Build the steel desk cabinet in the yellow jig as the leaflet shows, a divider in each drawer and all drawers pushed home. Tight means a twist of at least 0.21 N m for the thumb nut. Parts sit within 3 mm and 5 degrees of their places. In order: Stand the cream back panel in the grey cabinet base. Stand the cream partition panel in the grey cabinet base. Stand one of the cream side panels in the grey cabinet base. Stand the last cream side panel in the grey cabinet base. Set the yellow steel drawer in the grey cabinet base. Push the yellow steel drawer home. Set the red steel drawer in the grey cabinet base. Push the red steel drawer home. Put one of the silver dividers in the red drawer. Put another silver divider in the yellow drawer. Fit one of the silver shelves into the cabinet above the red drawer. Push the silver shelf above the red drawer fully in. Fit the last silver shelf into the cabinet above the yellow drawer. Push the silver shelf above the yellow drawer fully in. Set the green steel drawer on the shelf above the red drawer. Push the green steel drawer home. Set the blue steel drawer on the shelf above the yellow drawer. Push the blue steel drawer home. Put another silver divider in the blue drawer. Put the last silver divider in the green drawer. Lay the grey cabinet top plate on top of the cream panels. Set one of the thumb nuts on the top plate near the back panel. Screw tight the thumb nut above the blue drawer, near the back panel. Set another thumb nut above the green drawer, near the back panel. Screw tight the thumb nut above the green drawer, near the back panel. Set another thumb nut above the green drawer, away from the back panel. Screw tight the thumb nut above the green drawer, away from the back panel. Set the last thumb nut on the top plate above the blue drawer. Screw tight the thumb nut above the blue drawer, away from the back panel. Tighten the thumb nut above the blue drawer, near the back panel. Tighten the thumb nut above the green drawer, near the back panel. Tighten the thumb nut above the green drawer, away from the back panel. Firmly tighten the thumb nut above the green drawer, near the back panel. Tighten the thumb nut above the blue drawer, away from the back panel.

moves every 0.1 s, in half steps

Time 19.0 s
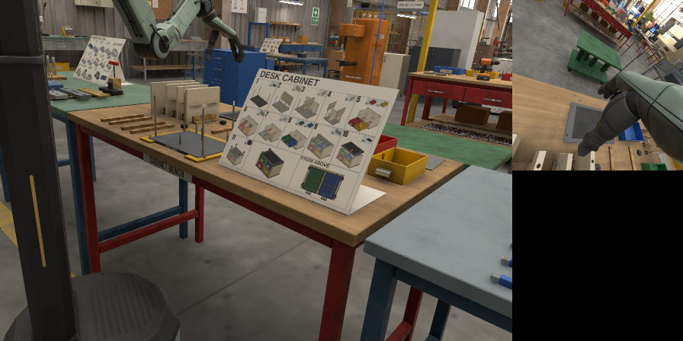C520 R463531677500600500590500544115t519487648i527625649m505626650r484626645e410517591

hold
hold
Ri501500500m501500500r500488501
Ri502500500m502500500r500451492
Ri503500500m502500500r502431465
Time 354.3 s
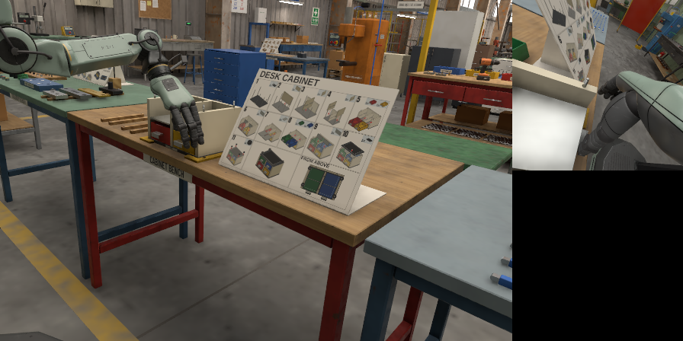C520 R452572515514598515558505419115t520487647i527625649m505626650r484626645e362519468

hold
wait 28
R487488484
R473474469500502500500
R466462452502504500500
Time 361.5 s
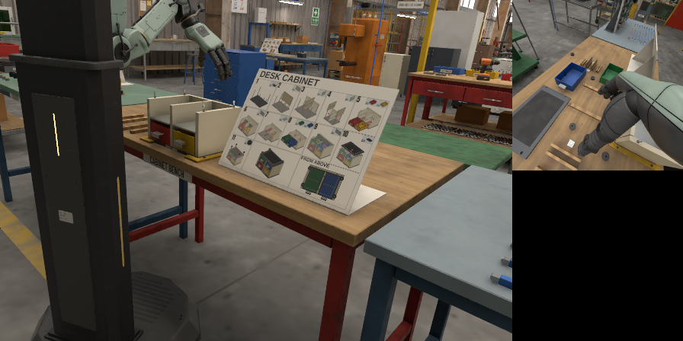C520 R461536616511592539578516440115t520487647i527625649m505626650r484626645e392522540

B529501519
B522501515
R501498496 B515501510
B508501506
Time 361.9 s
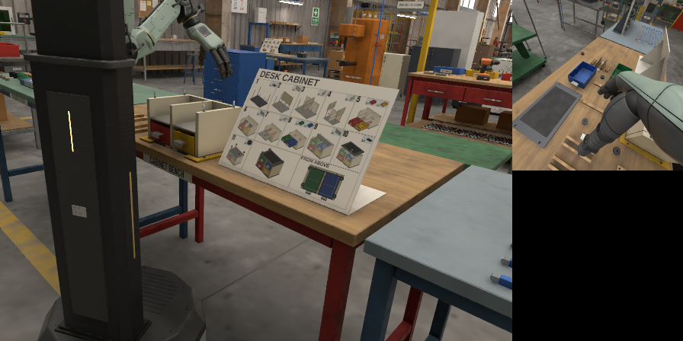C520 R460536627509592539581516443115t520487647i527625649m505626650r484626645e394522550

hold
hold
hold
hold
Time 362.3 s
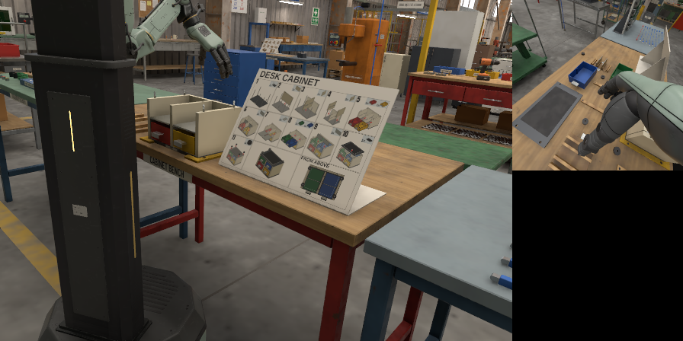C520 R460536627509591539581516443115t520487647i527625649m505626650r484626645e395522551

hold
hold
hold
hold
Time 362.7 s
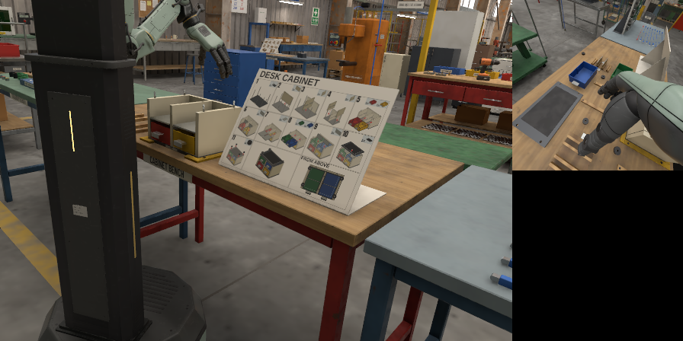C520 R460536627509591539581516444115t520487647i527625649m505626650r484626645e395522551

B500500500
hold
R504502497500502500500
R520508480500516498500
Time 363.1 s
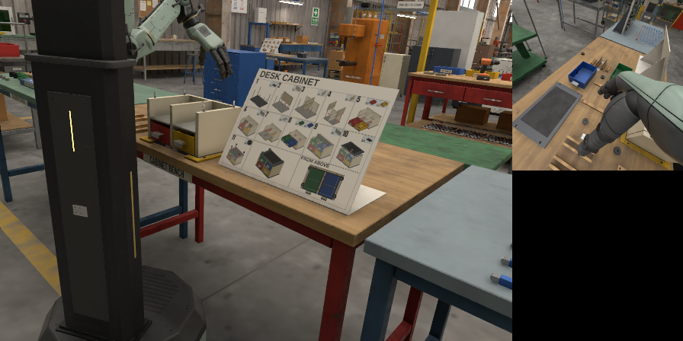C520 R461537626510591539580516442115t520487647i527625649m505626650r484626645e394522551

R541516457499530496500
R558524442501540496500
R570530433501546496500
R574534429501548494500
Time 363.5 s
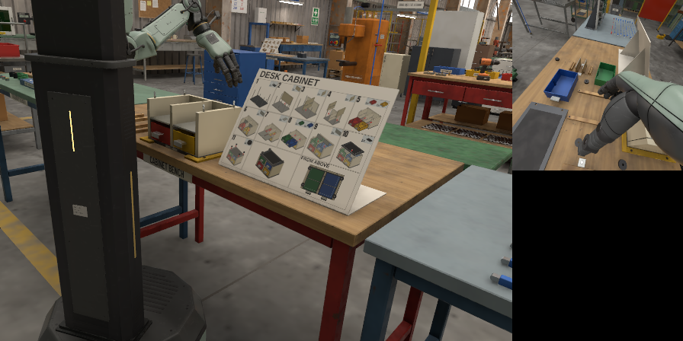C520 R475542613524591535558515420115t520487647i527625649m505626650r484626645e393522551

R574534429500548492500
R573536427498548492500
R573534427498548492500
R575534426498550492500
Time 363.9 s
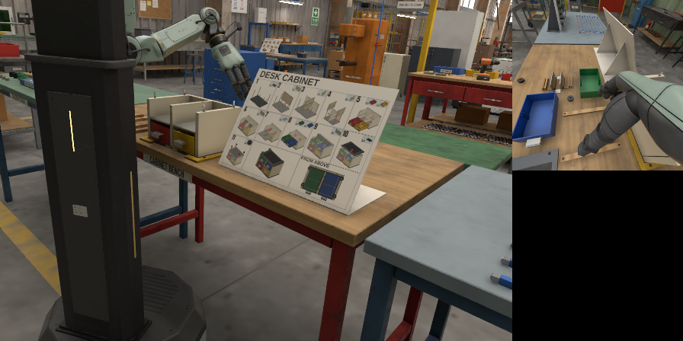C520 R492550596539589523527513405115t520487647i527625649m505626650r484626645e395522555

R576534428497552493500
R576532428495552493500
R574530429493552495500
R570526429493554497500
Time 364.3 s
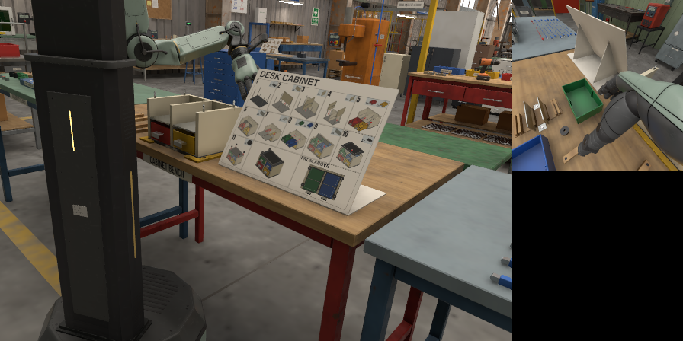C520 R508558579548588503488510401115t520487647i527625649m505626650r484626645e407522563

R567524434494554499500
R565522436492552502500
R559520439493552503500
R551516447493548505500
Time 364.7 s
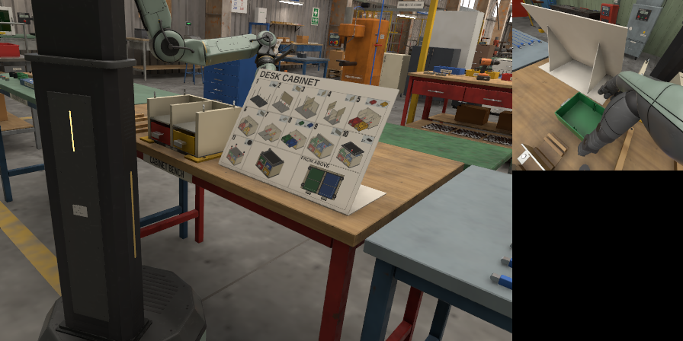C520 R522563564543588480450505414115t520487647i527625649m505626650r484626645e427517570

R544514455494544509500
R533520463498536509500
R522532475499526506500
R510528488499516504500
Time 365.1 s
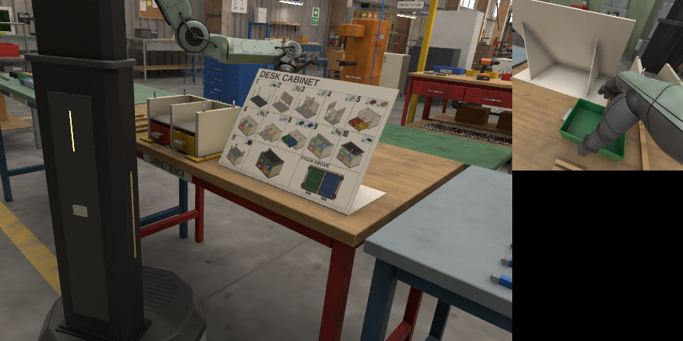C520 R528569556531590469430499429115t520487647i527625649m505626650r484626645e446508573

R503510495
hold
hold
hold
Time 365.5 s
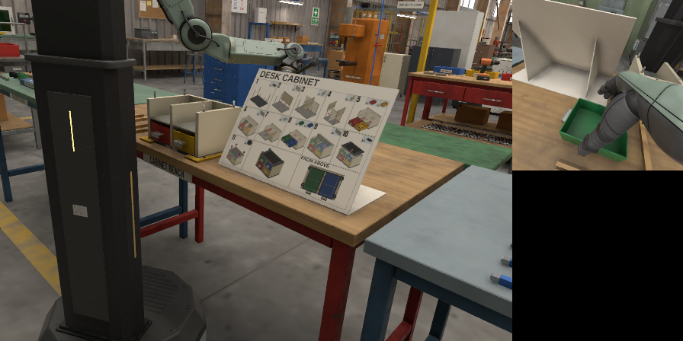C520 R528569555530590468429499429115t520487647i527625649m505626650r484626645e448507573

hold
hold
hold
hold
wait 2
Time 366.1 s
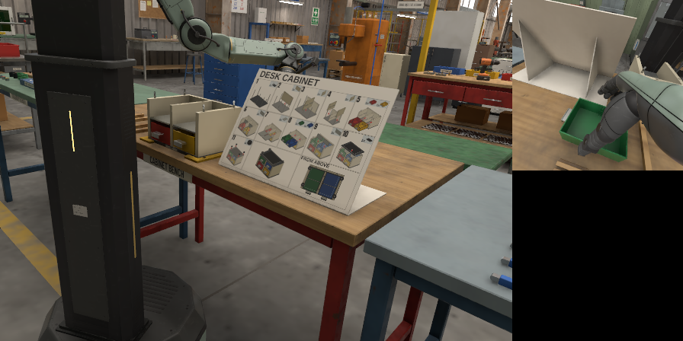C520 R528569556530590469429499429115t520487647i527625649m505626650r484626645e448507573

hold
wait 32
R498520500
R500540500
R500546500
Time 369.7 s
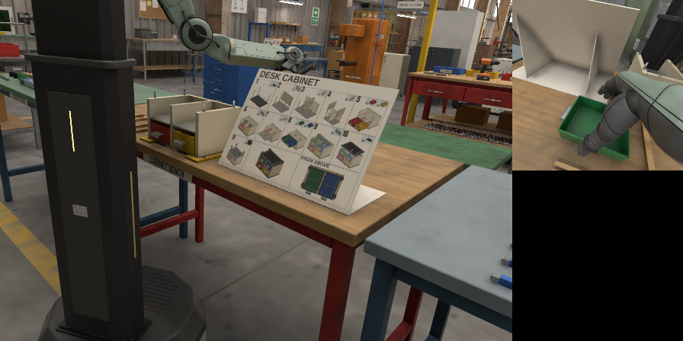C520 R528574555530590468429499429115t520487647i527625649m505626650r484626645e449507573

R500546500
R500542500
R500534502
R498518502
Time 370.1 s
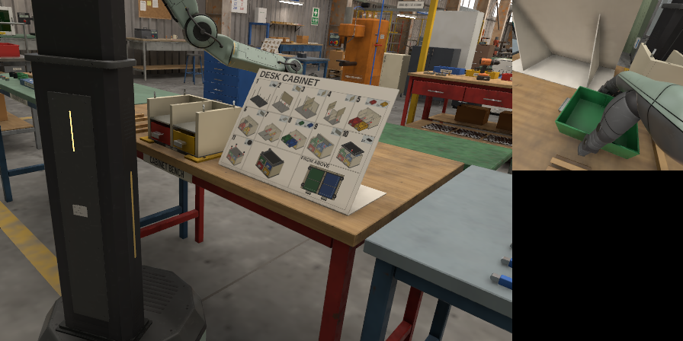C520 R528583556530590468429499430115t520487647i527626649m505626650r484626645e453504574

R498506500
hold
Rt499505502i500497501m500498500r500498500
Rm500495500r500494500
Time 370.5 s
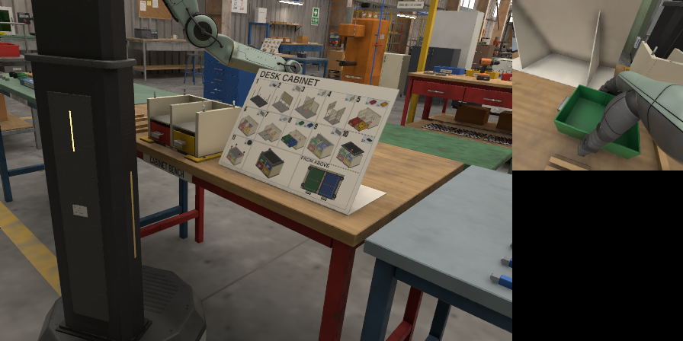C520 R528584556530590468429499429115t520487647i527625649m505624650r484625645e453504574

hold
Rm500495500r500494500
Rm500495500r500494500
Rm500495500r500494500
Rm500495500r500499500
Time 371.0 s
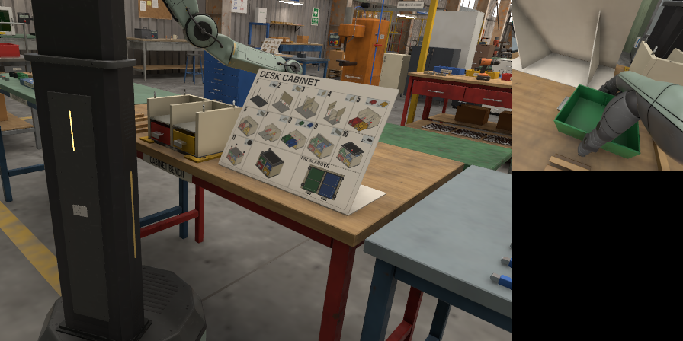C520 R528584556530590469429499429115t520487647i527625649m505617650r484617645e453504574

Rt500512503i500493502m500498500r500498501
Rt500530505i499484504m500494500r500496501
Rt501546504i499476505m500489500r500493501
Rt501549502i499473504m500487500
Rt500546502m501486500r500492501
Rm501485500
Rt499542501r501491501
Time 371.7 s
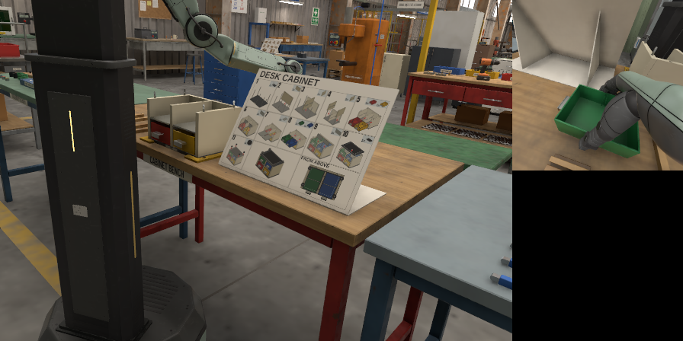C520 R528584556530590468429499429105t521495649i527621650m505617650r483617645e453504575

hold
R500498500
R500474500500498500500
R500448502502494500500
R498444511502482500500
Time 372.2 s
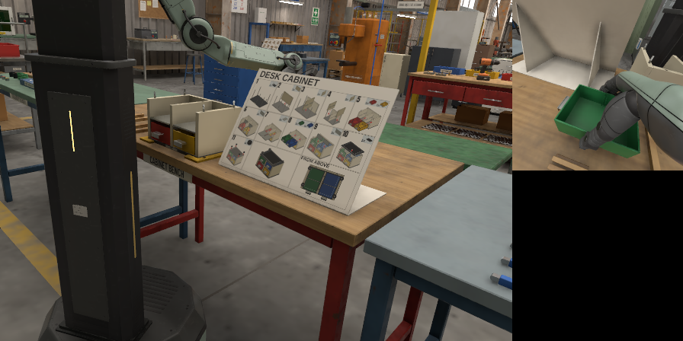C520 R528576556531590471432500426104t520496649i527621650m505617650r484617645e449507573

R496452519502470500500
R494456524504462499500
R495462527504454499500
R496466529504450499500t498541501
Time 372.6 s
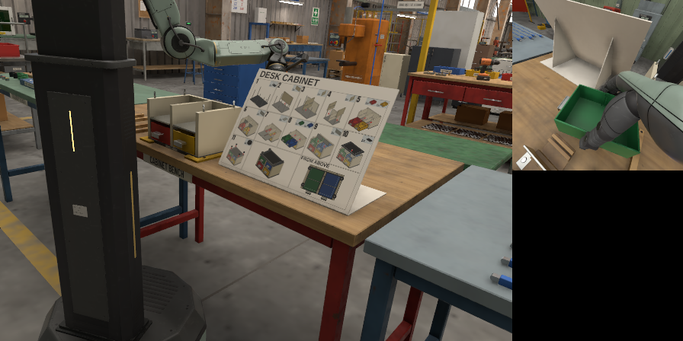C520 R527568563538591485459502409104t520496649i527621650m505617650r484617645e436514571

R494470532504448499500
R494472532504446501500
R494474530502446502500
R496476529502448500500
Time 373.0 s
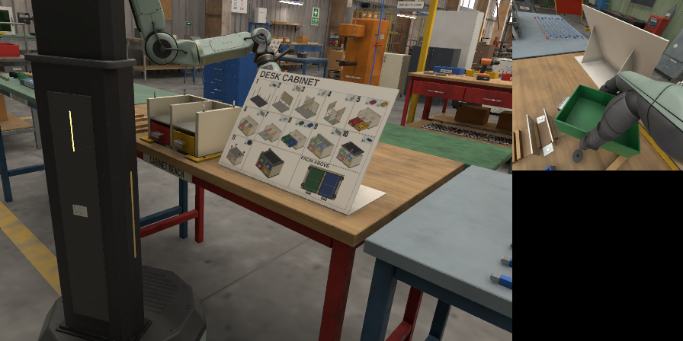C520 R526561570539592504500505400104t519496649i527621650m505617650r484617645e422519567

R496478531502448502500
R496478531502448502500
R496478531502448500500
R496478531502446500500
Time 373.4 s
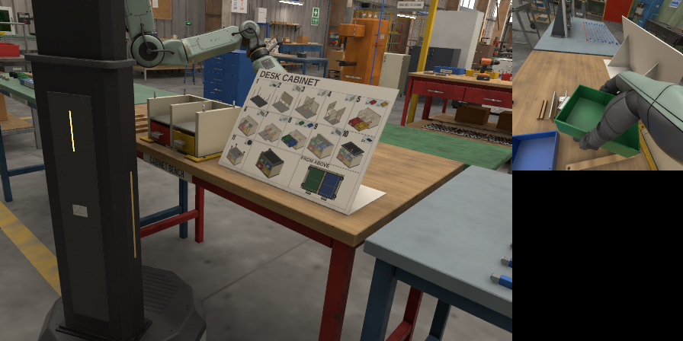C520 R525557579533592521540506408104t519496649i527621650m505617650r484617645e413521563

R496478531502446502500
R496478531502448502500
R496480531500448500500
R496480531500446500500
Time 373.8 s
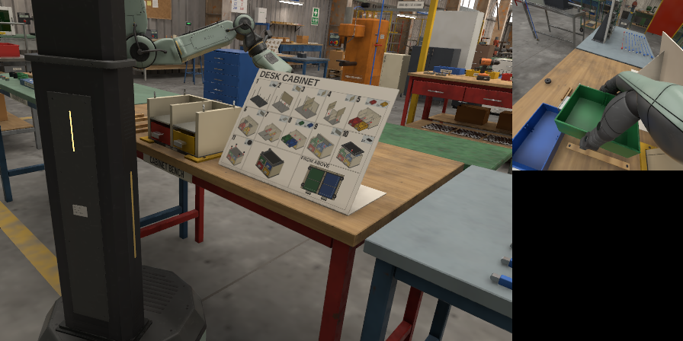C520 R524552586521592532573507432104t519496649i527621650m505617650r484617645e408522560

R496478531502446500500
R496480533502448500500
R496482533500448500500
R496480533500446500500
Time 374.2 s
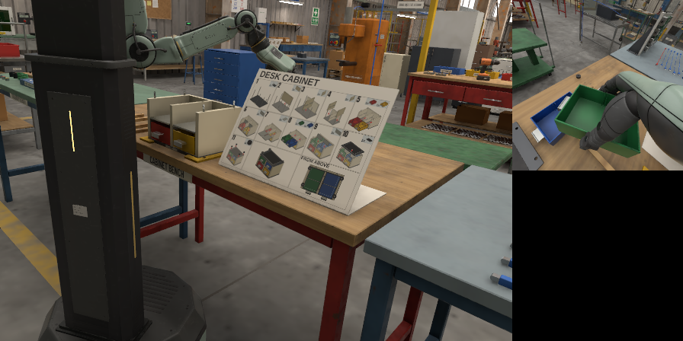C520 R522548594506592538595507468104t519496649i527621650m505617650r484617645e408522560

R496478533502448500500
R496480533502448500500
R496482533502446500500
R497480535504446499500t499540501i500476504m500484500
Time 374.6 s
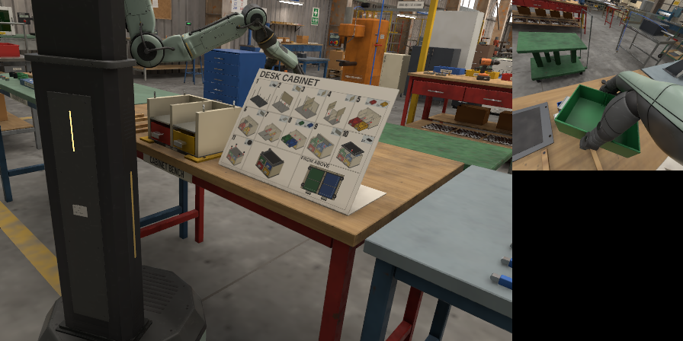C520 R521544602491592538599506509104t519496649i527621650m505617650r484617645e415521560

R495480536504448499500
R494482534502448500500
R495480536502446500500
R495480536504446499500
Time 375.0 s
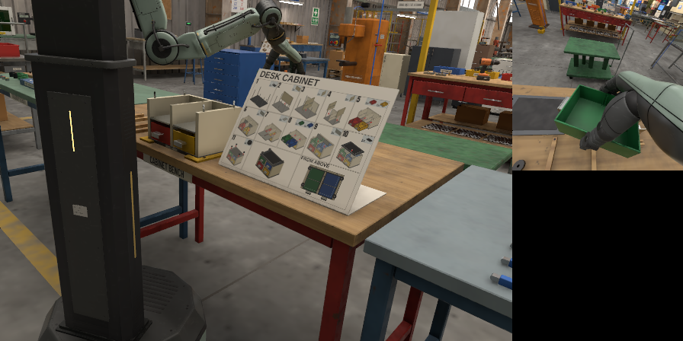C520 R519540610477592533587504549104t519496649i528621650m505617650r484617645e426518561

R493480536504448499500
R493482536504448501500
R493482536506446501500
R493480536506446501500
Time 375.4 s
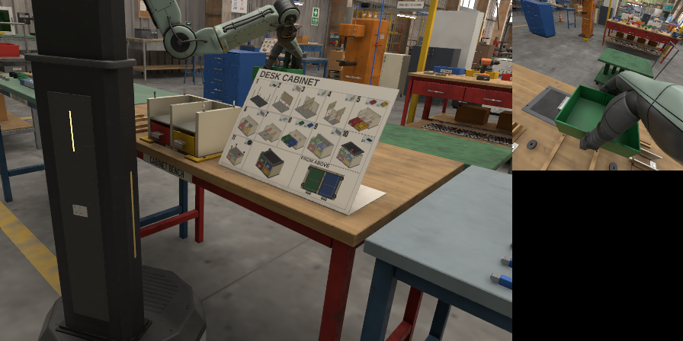C520 R517536617466591524560501580104t519496649i528621650m505617650r484617645e439513563

R491480536507448503500
R492484530507456503500
R497490515502476502500
R499496504
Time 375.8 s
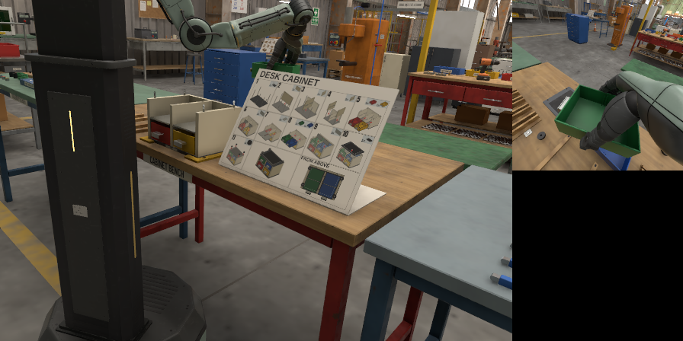C520 R516534622460590517537499593104t519496649i528621650m505617650r484617645e450507567

hold
hold
hold
hold
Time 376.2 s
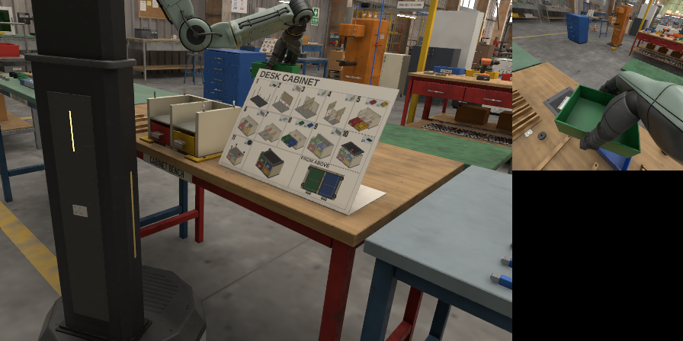C520 R515534622460590517538499593104t519496649i528621650m505617650r484617645e450507567

B497500501
B492500504
B485500508
B479500512
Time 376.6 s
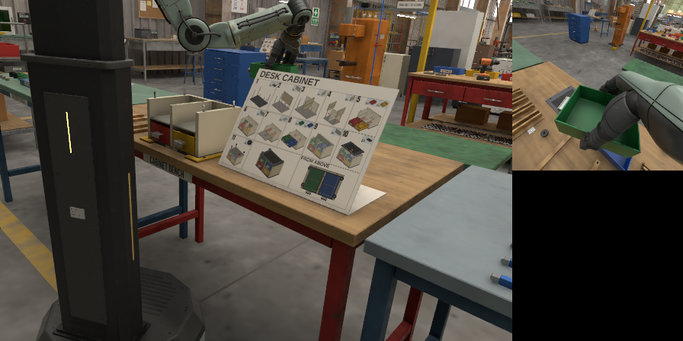C520 R514534621459590517537499593104t519496649i528621650m505617650r484617645e449507564

Rt499539502m501484500 B472500516
B466499519
B461499522
B456499523
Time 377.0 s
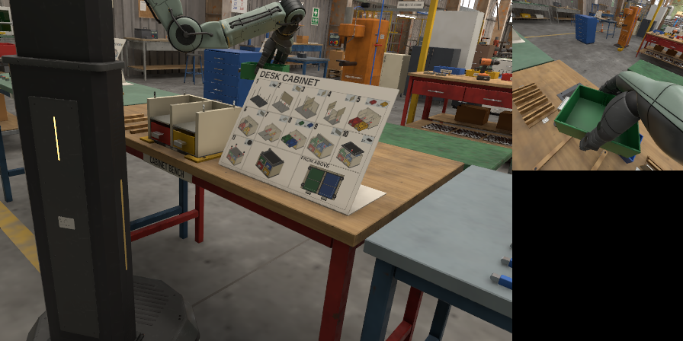C520 R504534612458590514531499595105t519495649i528621650m505617650r484617645e444507553

B451499525
B447499528
B444498530
B441498532
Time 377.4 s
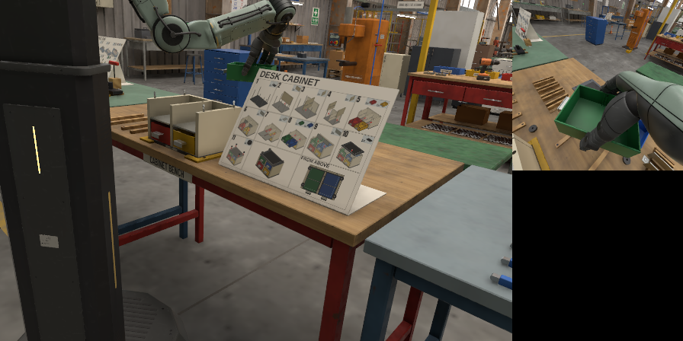C520 R492534598457590510522499598105t519495649i528621650m505617650r484617645e437507535

R498498500 B439498532
B438498532
B437498533
B437498533
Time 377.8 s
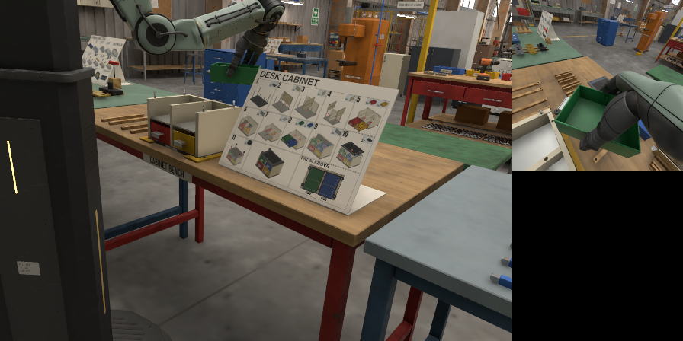C520 R479534580456590506512499599105t519495649i528621650m505617650r484617645e431507512

B438498533
B439498532
B442498530
B445498528
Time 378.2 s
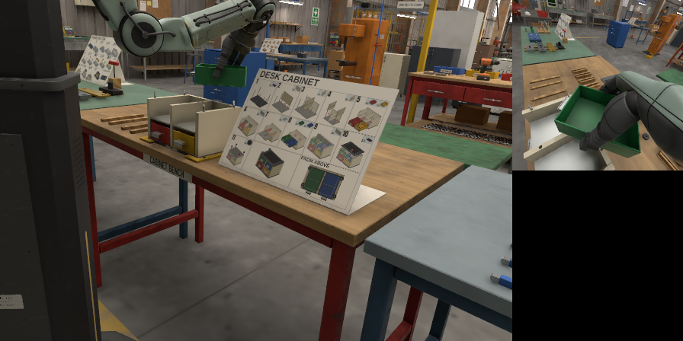C520 R468534563456590502502499600105t519495649i528621650m505617650r484617645e428507490

B449498526
B452499524
B457499521
Rt501540502i499477504 B463499520
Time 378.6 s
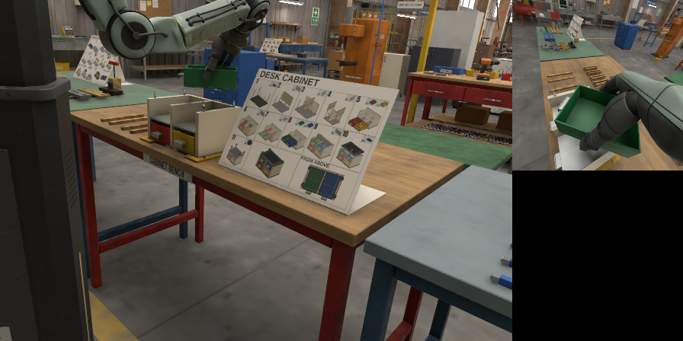C520 R462534548456590498494499600105t519495649i528621650m505617650r484617646e427507472

B469499517
R500500502 B474499513
B481499509
B488500506
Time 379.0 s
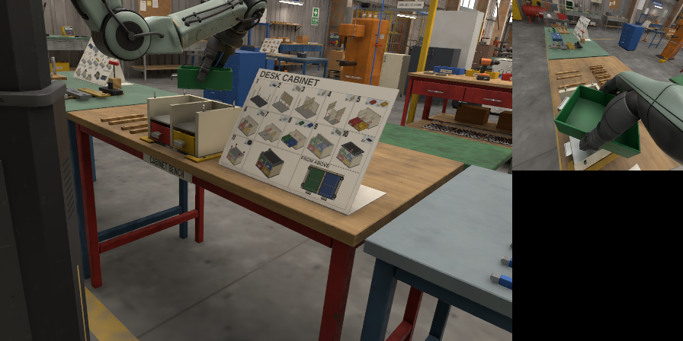C520 R459534540456590497490499600105t519495649i528622650m505617650r484617646e427507462

B494500503
hold
hold
R500498502
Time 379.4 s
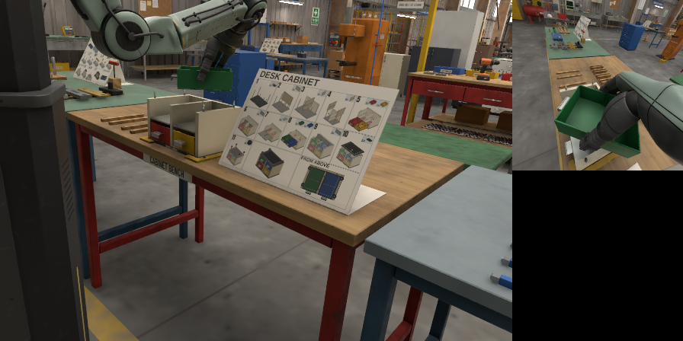C520 R459534540456590496490499600105t519495649i528622650m505617650r484617646e427507461

hold
hold
hold
hold
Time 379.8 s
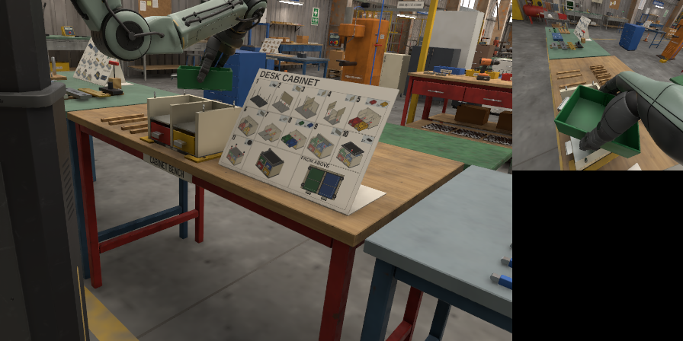C520 R459534540456590496490499600105t519495649i528622650m505617650r484617646e427507461

R491504516500480500500
R483510530500460500500
R481512536500454500500
R480512534500454500500
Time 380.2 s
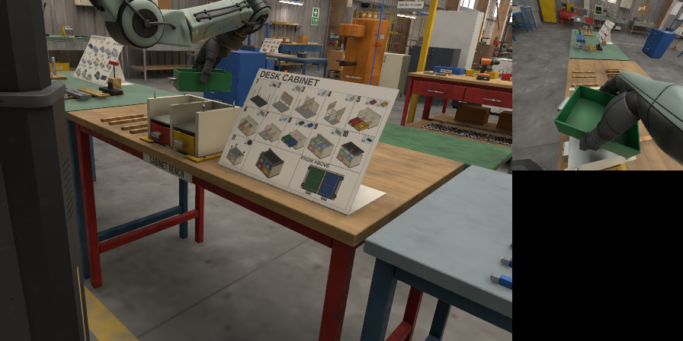C520 R456536546459590484462499593105t520495649i528622650m505617650r484617646e432501469

R478510533500454500500
R478508531500456500500
R479510527502458498500
R478516525502460498500
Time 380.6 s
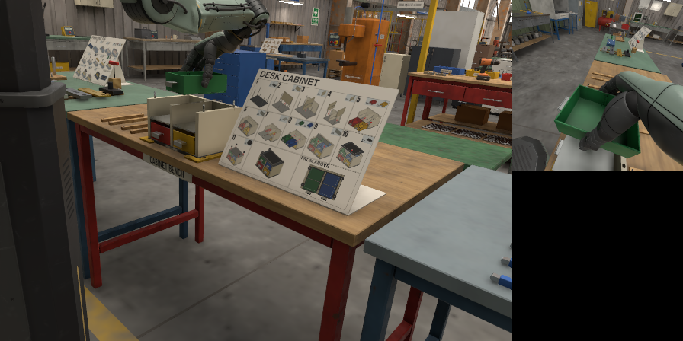C520 R451540552467590471433499574105t520495649i528622650m505617650r484617646e437488483

R485526515502474500500
R495534505502490500500
R500524500
R500506498500500498500
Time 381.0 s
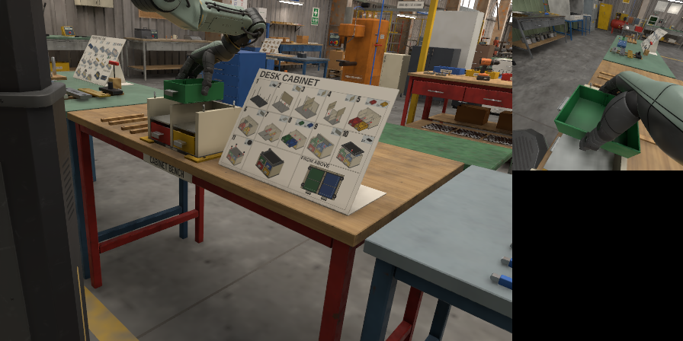C520 R450545553469590468427499568105t520495649i528622650m505617650r484617646e438482489

hold
hold
hold
hold
hold
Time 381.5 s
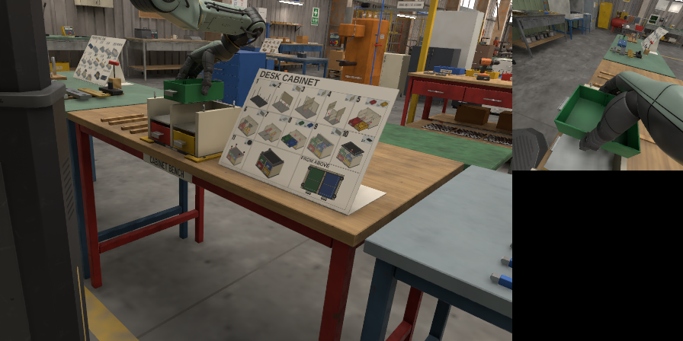C520 R450545553470590468427500568105t520495649i528622650m505617650r484617646e438482489

R502504500
R502510500502502502500
R502512500
R502510500t501539502i498476504r500491501
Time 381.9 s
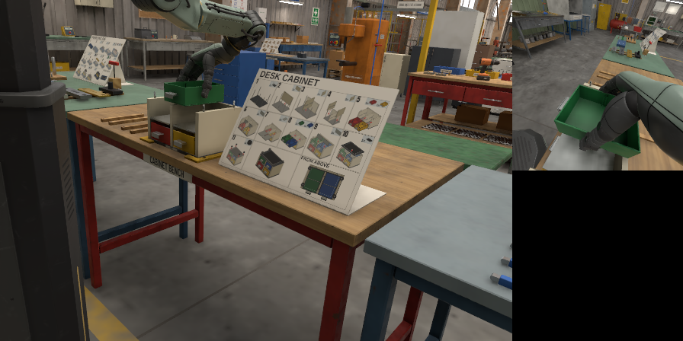C520 R450548553469590469427498569105t520495649i528622650m505617650r484617646e439482489

hold
hold
hold
R500500500t500529503i500482504m501489501r501493501
Rt500510502i500494502m500496501r500498500
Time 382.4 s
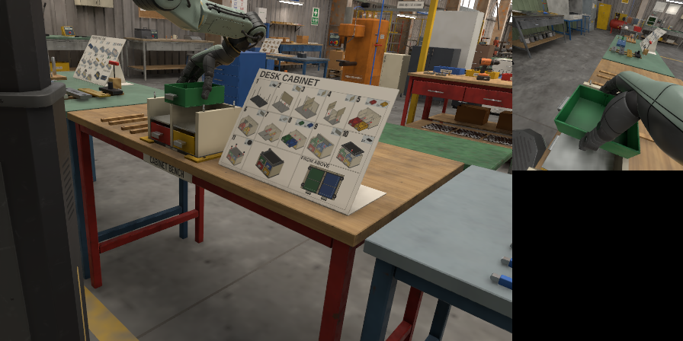C520 R451548553469590469427498569106t520494649i527622650m505616650r483616646e439481490

Rt499500500i500499500m500501500r500501500
Rt499500500i499498500
Rt500502501r500501500
Ri499499501m500502500r500502500
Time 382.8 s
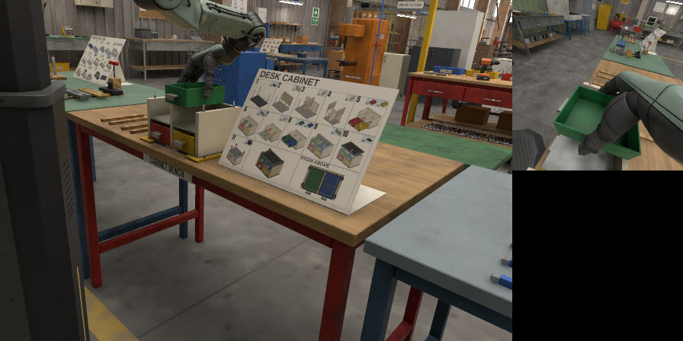C520 R451548553469590469427498569115t519487647i527625649m505617651r483617646e439481490

Rt501504502i499500500m500504500r500504500
Rt501502501i500501500m500507500r500507500
Ri501499500m500506499r500507500
Ri501497501
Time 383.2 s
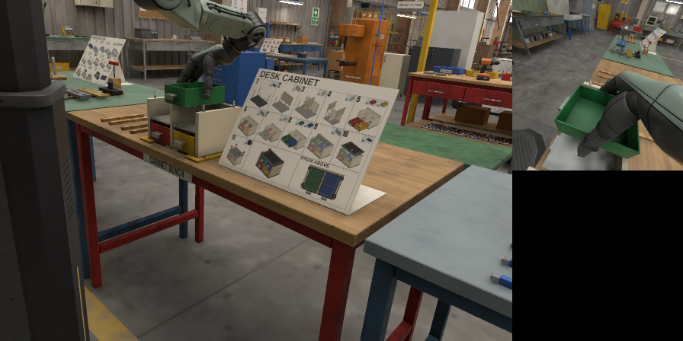C520 R451548553469590469427498569115t520486647i527627648m505624650r483625646e439481490

hold
Ri500498501
Rt500504501
hold
Rt500503501
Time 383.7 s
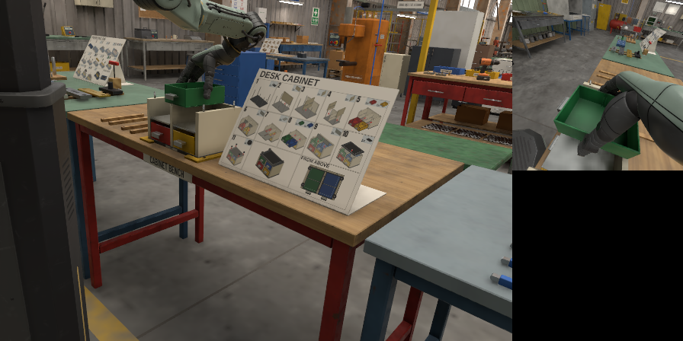C520 R451548553469590469427498569115t520487647i528626649m505625650r483626646e439481490

Rt499502501
hold
hold
R495500497505500495500
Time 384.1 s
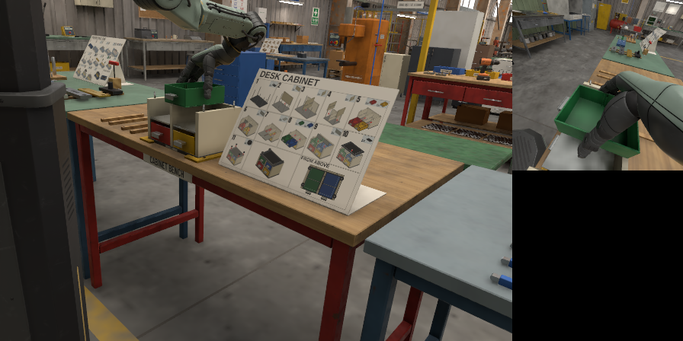C520 R451548553469590469427498569115t519485647i528626649m505625650r483626646e439481490

R490500492511500492500t500505501
R487500486512500489500i499497501
R485498485514500487500t500506502
R483498485517500484500i499495502
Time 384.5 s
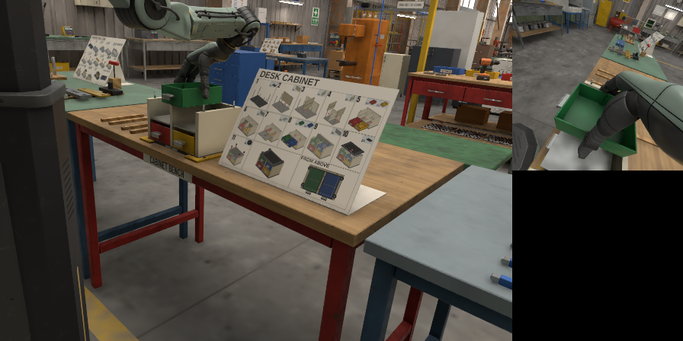C520 R449548551477595478427498569115t519486647i527628648m505625650r483626646e432493481

R484498483519500482500t501506502i500494502
R484498479519500482500
R481498477520500480500
R479498478524500477500t501504501
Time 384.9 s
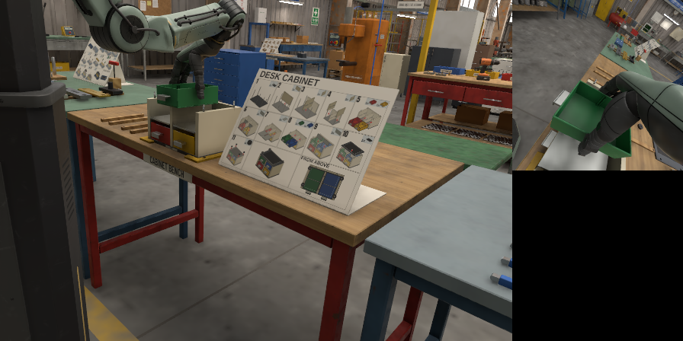C520 R446548548492599493427499569115t519488648i527624649m505625650r483626646e422506470

R475498474526500475500
R477498476524500477500
R487500486514498487500t501503501
Rt500506501m501497500r501498500
